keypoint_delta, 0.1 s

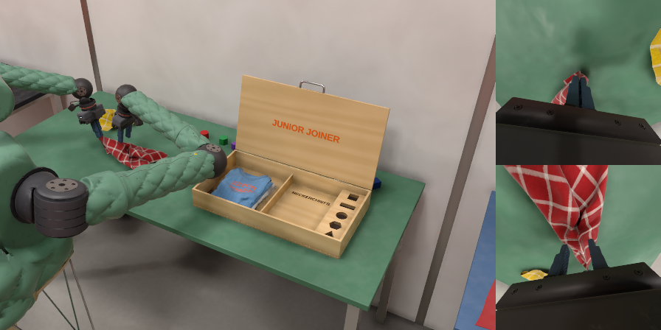R -513 1079 1796, -21 97 12, -49 0 -87, 36. L -638 1106 1866, 21 97 -11, 49 0 87, 2. Base. Camera 1172, 0 56 83, 100 0 0

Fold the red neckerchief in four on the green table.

R518480490512503493512502493 L500500500502500504498500496 B500500500
